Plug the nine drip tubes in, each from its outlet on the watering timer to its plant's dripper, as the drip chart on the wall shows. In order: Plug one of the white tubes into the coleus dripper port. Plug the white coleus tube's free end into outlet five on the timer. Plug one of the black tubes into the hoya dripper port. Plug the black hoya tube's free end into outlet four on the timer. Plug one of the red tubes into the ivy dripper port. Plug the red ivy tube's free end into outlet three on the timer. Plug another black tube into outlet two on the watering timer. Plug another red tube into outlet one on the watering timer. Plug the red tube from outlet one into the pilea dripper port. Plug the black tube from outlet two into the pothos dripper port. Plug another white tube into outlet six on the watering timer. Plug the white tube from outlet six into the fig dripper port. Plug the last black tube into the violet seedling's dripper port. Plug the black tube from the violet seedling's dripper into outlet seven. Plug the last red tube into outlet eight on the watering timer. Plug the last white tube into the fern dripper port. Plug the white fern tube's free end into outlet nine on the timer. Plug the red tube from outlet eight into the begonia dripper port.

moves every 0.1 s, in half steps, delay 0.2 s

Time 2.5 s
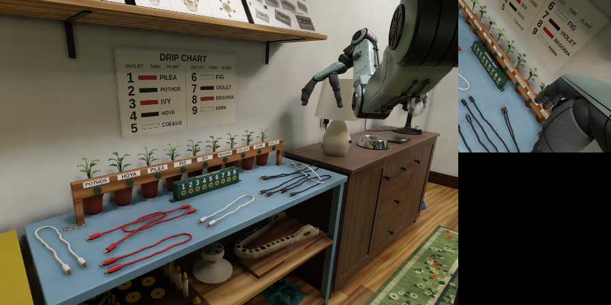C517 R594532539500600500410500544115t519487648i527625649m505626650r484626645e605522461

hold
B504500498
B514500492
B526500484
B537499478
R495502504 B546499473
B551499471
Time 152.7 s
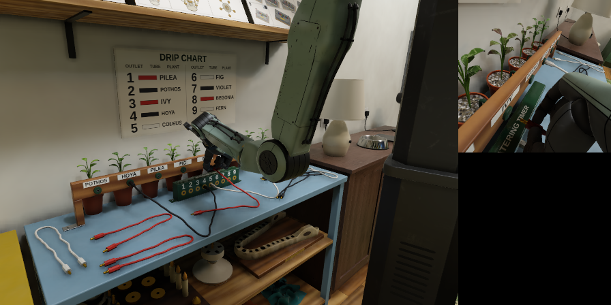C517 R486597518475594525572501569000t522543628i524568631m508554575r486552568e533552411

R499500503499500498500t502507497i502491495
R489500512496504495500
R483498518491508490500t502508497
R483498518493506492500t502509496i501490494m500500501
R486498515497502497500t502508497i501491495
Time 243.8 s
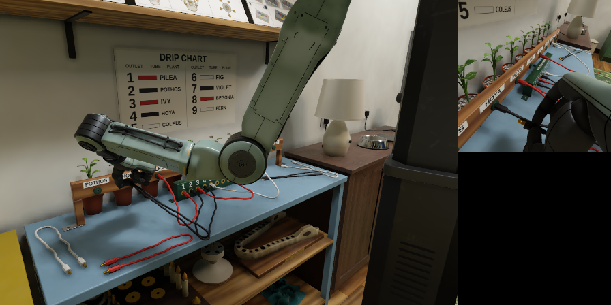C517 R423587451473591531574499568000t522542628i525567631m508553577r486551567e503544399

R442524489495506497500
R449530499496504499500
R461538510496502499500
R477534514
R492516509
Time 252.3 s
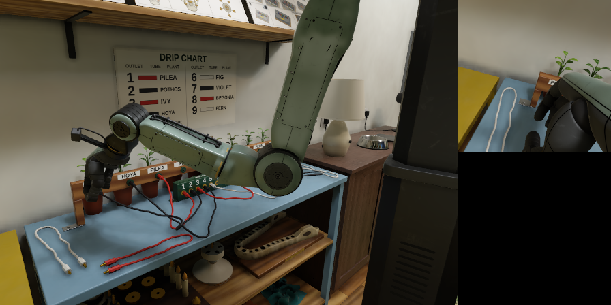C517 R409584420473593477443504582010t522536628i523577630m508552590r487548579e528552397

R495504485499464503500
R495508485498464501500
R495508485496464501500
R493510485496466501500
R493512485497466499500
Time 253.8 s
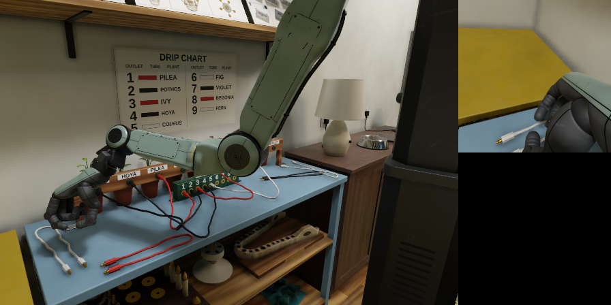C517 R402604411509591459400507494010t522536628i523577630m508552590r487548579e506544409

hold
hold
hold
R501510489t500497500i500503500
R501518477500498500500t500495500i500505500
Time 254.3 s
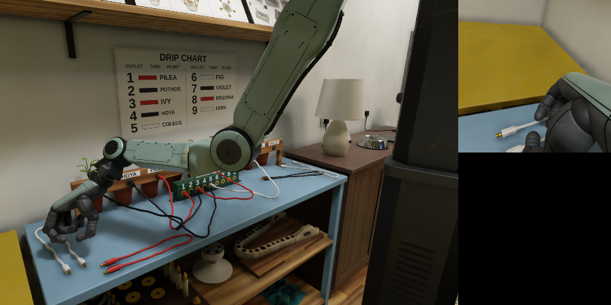C517 R401609410509591460401507492010t522536628i523577630m508552590r487548579e505544409

R503522470
R501520470
R502520474
R503520476
R501524479
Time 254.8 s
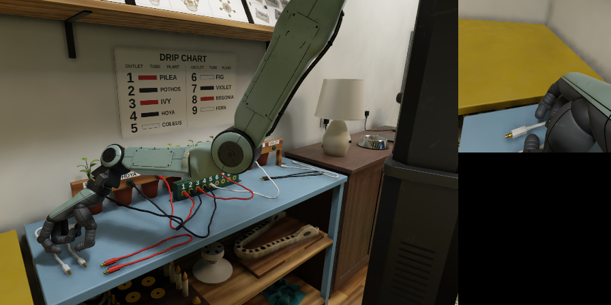C517 R402614404510591460401507491017t522531628i523582630m508552590r487548579e506545407

R501526485
R503528491
R503526495
R501514497
Ri499500500
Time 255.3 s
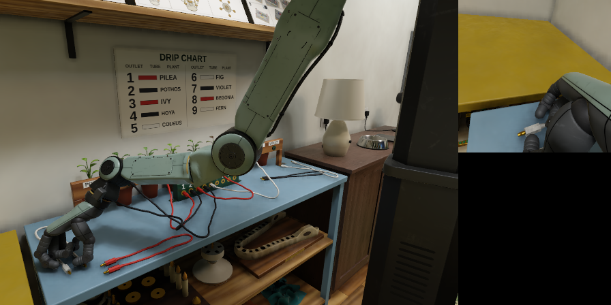C517 R402621399510591460401507491017t523531628i523582630m508552590r487548579e505545406

R502504499i499500501
hold
hold
Rt499500501
Rt499501501i500500501
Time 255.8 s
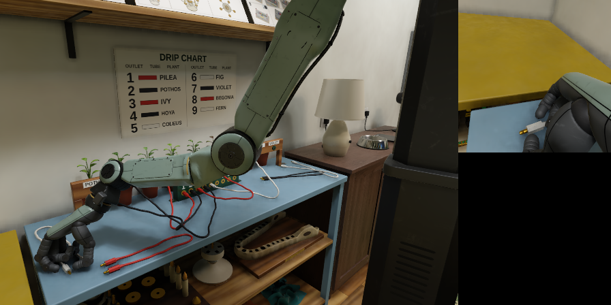C517 R402622399509591460401506491017t523531628i523581630m508552590r487548579e505545406

Rt499504500i500496500
Rt500505500
Ri500495500
Rt500503500i500496501
Ri501496501
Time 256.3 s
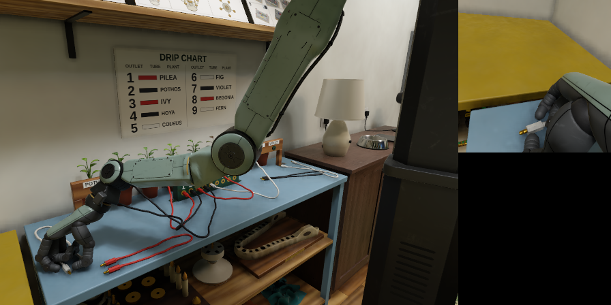C517 R402622399509591460401506491013t522533629i523579630m508552590r487548579e505545406

Rt500502499i501496500
Rt500499499i501495500
Rt500503498i500496498m500500499r500500499
Rt501512495i502489495m500500496r500500497
Rt502519491i503484491r500500496
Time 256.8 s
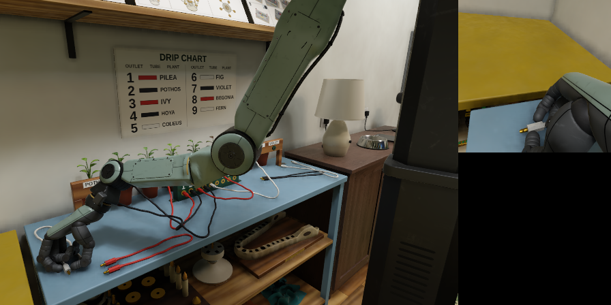C517 R402622399509591460401507491008t523535629i524572630m508552590r487548579e505545406

Rt502519491i503485492m500500496
Rt502517492i502487493m500500496r500500497
Ri501487494m500500496r500500497
Rt502517492i500486493m500500496r500500497
Rt502518491i500485493m500500496r500501497
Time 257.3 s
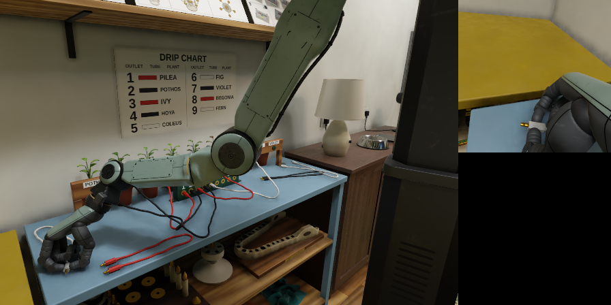C517 R402622399510591460401507491000t523541628i528567628m508553584r487549575e505545406

Rm500500496r500501497
hold
R500494500t502519490i503484491m500501497r500501497
R500478500
R499454503500506500500t502517491i503485492m500501498r500501498
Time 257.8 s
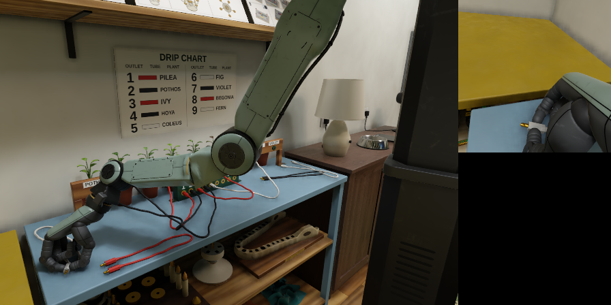C517 R402622399510591460401507491000t522541628i525567629m508553578r487550571e505545406

R496432506497516499500t502513494i501489495m500501498r500501498
R495420510496524499500t501509496i500492497
R490410514496530499500t502512495i502490495r500501499
R490406514495534497500t502514493i502488493
R488406514493536498500t502516492i502486492m500500501
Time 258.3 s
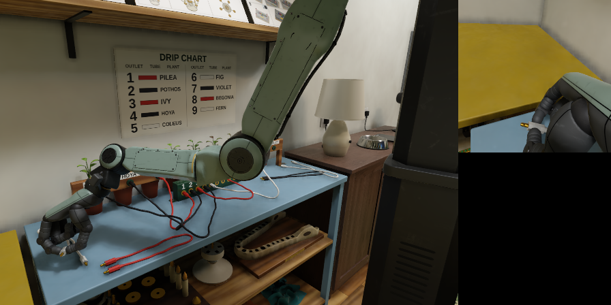C517 R401606401504590458400507505001t522541629i525568630m508554575r487551567e512548403

R488406514493536498500t502517491i502484491
R488404514494534500500t503519490i504483490
R490404514494534500500
R490404514494536500500
R487404513494536500500
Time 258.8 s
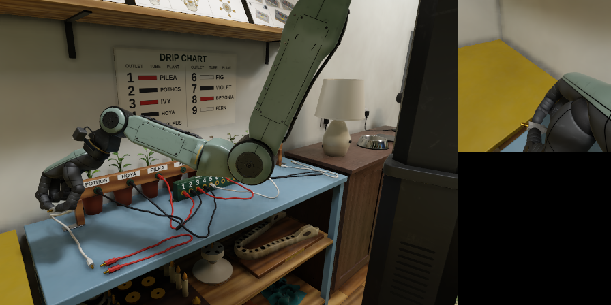C517 R397579405489588453408509538000t522542629i525568630m508554576r487552567e514548402

R487404513494536502500
R490406514494534502500
R489404512496534501500
R490406514496536501500
R493410517494536502500
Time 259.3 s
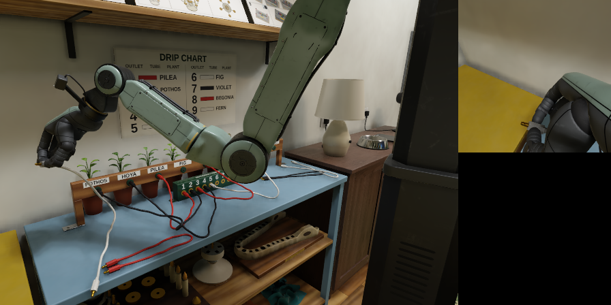C517 R394552408471585455426510567000t522542629i525568630m508554576r487552567e507546401

R504414524493534504500
R517422534492532507500
R532432547492532509500
R549446560492530513500
R562462568490528516500
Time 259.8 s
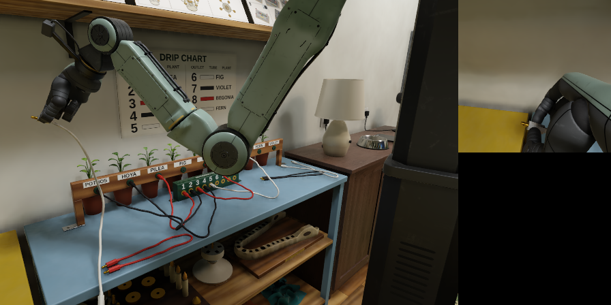C517 R395529416453580463452513587000t523542629i525568630m508554576r487552567e500543402

R569478572490522516500
R574486575493520517500
R576492574493520517500
R576494572493518517500t501518490i504482489
R576494572495518518500
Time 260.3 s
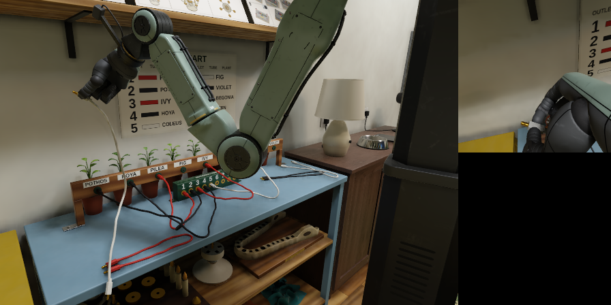C517 R410520433435569469470514594000t523542629i525568630m508554576r487552567e511547406

R576492572495518518500t501516491i504484490
R576492572495518518500t501517491i504483490
R576494572495520518500t501518490i504482489
R575496570495522518500
R576498568497522518500
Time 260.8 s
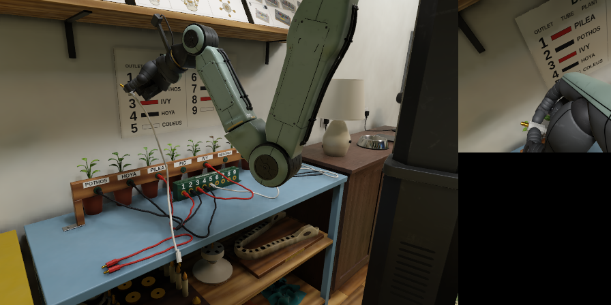C517 R431517454419554478484516597000t522542629i525568630m508554576r487552567e529552406

R578498565499522517500
R581502562499524517500
R584506559499524517500
R585510557499526515500
R586514552500528513500
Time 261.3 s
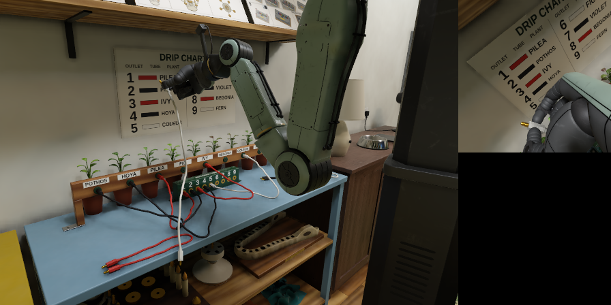C517 R455516476407537496503518598000t522542629i525568630m508554576r487552567e545554396

R587518548500528513500
R589520547502530512500
R588520545502530512500
R588520545502530512500
R588522545502530512500
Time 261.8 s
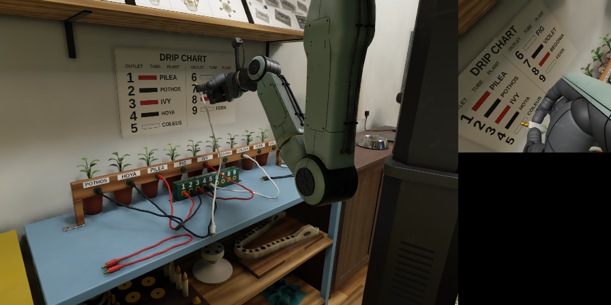C517 R480520491405525521526520594000t522542629i525568630m508554576r487552567e550553382

R586522546503530510500
R586522546503530510500
R587522548504530511500
R584530546502530508500
R578542546498530501500
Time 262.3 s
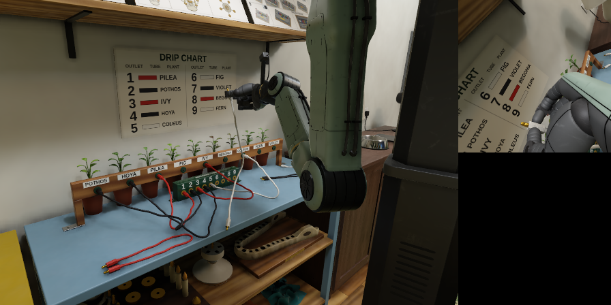C517 R505525505412513546548522585000t522542629i525568630m508554576r487552567e548552374

R559558540492526494500
R533576531482520485500
R507586523476512478500
R485584513473506475500
R473578507472500473500
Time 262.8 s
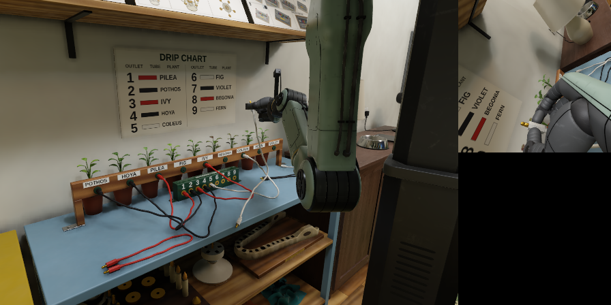C517 R521540516425522562566525571000t522542629i525568630m508554576r487552567e547553376

R469576502471498476500
R467574502471498476500
R467574502471496476500
R467576502469494476500
R467576502469496476500
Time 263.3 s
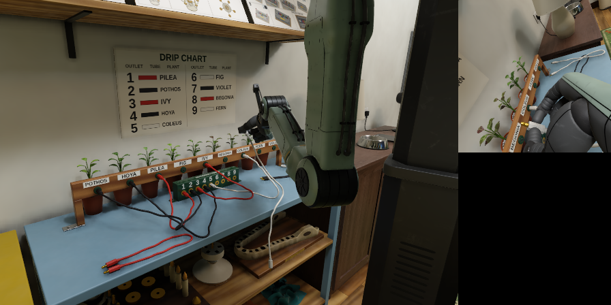C517 R514564517434554553572526564000t522542629i525568630m508554576r487552567e548554385

R467574502470496478500
R467576502470494478500
R475558502476496483500
R488526502
hold
